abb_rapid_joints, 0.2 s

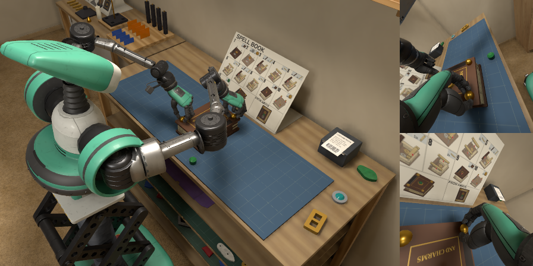R joints 98 17 -98 72 57 -84 93, 633 -73 94, -1 0 -100, 83 -56 -1, 21, tips 16 30 124, 23 65 124, 7 65 125, -10 43 56, -22 41 51. L joints 111 47 -113 112 101 -39 -9, 455 49 94, 0 1 -100, -37 93 1, 19, tips 15 -31 124, 24 -65 125, 6 -65 124, -10 -42 56, -22 -42 51. Torso joints 259. Base. Camera -193 -859 1081, 46 56 -70, 77 -63 0
T_ROB_R: MoveAbsJ [97.5,16.6,-98.4,72.0,57.0,-84.2,93.2], vmax, fine, tool0;
T_ROB_R: g_MoveTo 20.5;
T_ROB_R: Set_thumb [15.6,29.6,123.9];
T_ROB_R: Set_index [22.9,65.3,124.4];
T_ROB_R: Set_middle [6.5,64.8,125.3];
T_ROB_R: Set_ring [-9.8,42.6,56.1];
T_ROB_R: Set_little [-22.0,41.4,51.0];
T_ROB_L: MoveAbsJ [111.0,47.0,-113.1,111.8,100.6,-39.1,-9.5], vmax, fine, tool0;
T_ROB_L: g_MoveTo 19.2;
T_ROB_L: Set_thumb [14.7,-30.5,123.7];
T_ROB_L: Set_index [23.6,-64.9,125.0];
T_ROB_L: Set_middle [5.7,-64.6,124.4];
T_ROB_L: Set_ring [-9.8,-42.1,56.0];
T_ROB_L: Set_little [-21.9,-41.8,50.9];
Set_torso [258.9];
Set_base [0.0,0.0,0.0];

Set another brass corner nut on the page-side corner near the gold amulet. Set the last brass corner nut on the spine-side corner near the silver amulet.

T_ROB_R: MoveAbsJ [97.1,10.1,-97.7,63.5,58.2,-92.8,103.6], vmax, fine, tool0;
T_ROB_R: g_MoveTo 5.5;
T_ROB_R: Set_thumb [15.6,32.1,123.3];
T_ROB_R: Set_index [22.6,64.6,124.2];
T_ROB_R: Set_middle [6.5,62.3,124.3];
T_ROB_R: Set_ring [-10.0,42.1,56.4];
T_ROB_R: Set_little [-21.4,40.7,51.7];
T_ROB_L: MoveAbsJ [100.5,46.5,-100.7,105.4,110.5,-50.0,-35.0], vmax, fine, tool0;
T_ROB_L: g_MoveTo 4.7;
T_ROB_L: Set_thumb [14.7,-34.5,122.7];
T_ROB_L: Set_index [23.1,-62.4,124.4];
T_ROB_L: Set_middle [5.7,-61.4,123.4];
T_ROB_L: Set_ring [-9.8,-43.2,56.0];
T_ROB_L: Set_little [-21.5,-41.4,51.4];
Set_torso [256.7];
